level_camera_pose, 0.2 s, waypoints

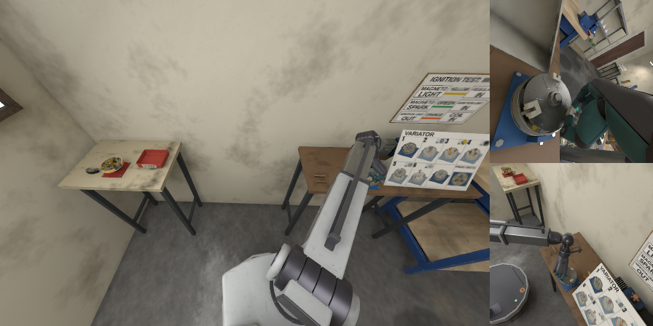R 641 694 489, -13 97 -23, 82 -3 -57, 1, tips 18 32 104, 18 62 104, 7 33 77, -8 29 69, -17 31 62. Base. Camera 760, 0 75 66, 100 0 0
R660673372487597477582497443001t500500500i500500500m500500500r500500500l500500500 B500500500

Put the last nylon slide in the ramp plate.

R660674372485597482582503443000t500501499i501496498m500499500r500500498l501500501 B500501500
